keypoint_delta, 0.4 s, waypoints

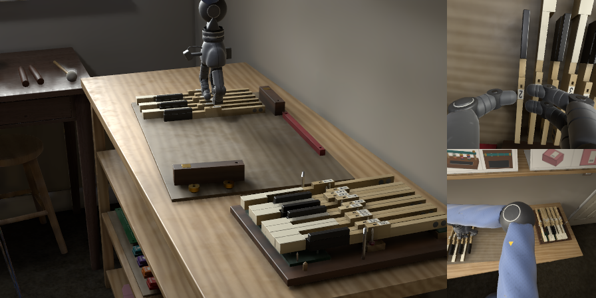R -32 660 2016, 0 100 0, -25 0 97, 15, tips 0 -20 159, 15 18 160, -15 17 160. Base. Camera 714, 0 37 93, 100 1 0

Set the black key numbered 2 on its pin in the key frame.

R501518500499499505501500496t500500500i500500500m500500500 B500500500
